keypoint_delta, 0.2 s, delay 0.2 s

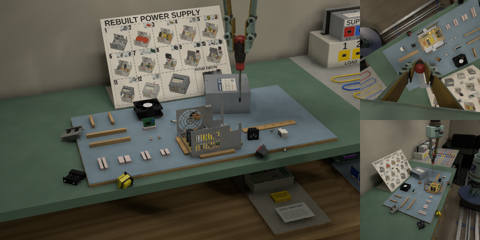R 151 540 1500, 1 100 0, -94 1 33, 30. Base. Camera 816, -2 46 89, 100 3 0

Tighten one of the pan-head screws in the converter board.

R433477463492501523506501478 B500500500
